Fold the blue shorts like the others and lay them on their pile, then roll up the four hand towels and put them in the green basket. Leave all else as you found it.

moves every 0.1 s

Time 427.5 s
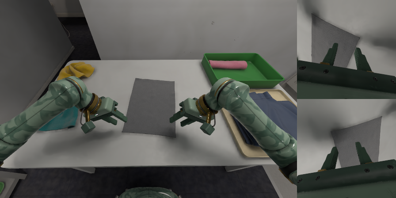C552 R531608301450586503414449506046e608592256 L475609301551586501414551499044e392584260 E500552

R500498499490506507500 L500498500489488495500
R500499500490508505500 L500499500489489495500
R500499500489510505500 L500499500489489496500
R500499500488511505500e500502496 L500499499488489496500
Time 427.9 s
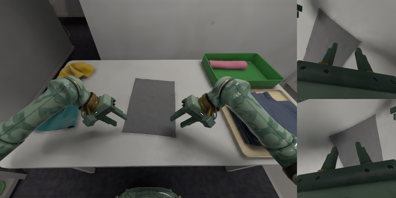C552 R532607301442582497421445526046e610591255 L476609301557582496420554475047e390583259 E500552

R500500500488511505500 L500499499488489495500
R499500500488511504500 L500500500489489495500e499503495
R500500500489511504500 L500500500489489495500
R500500500489511504500 L500500500488489495500
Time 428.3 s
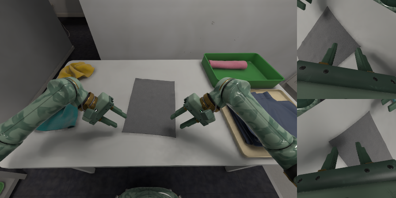C552 R531607301436577493430446547046e610592254 L476608301564576492430554453047e390584257 E500552

R500500500488511505500 L500500500488489496500
R499500500488511505500 L500501500488489496500
R500501500488511505500 L501501500488489495500
R500501500489511504500 L501501500489489495500
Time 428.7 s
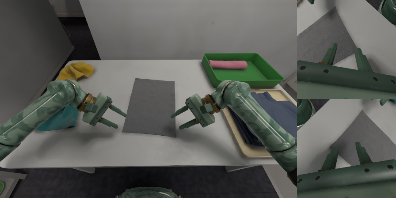C552 R531608301429570491444452567046e612592252 L476609302570570489443547433047e388584256 E500552

R500501500489511504500 L500501500489489495500
R499502500488511505500e499504492 L500502500488489495500
R499502501488511505500 L500502500488489496500
R499502501488512504500 L500502501489489496500
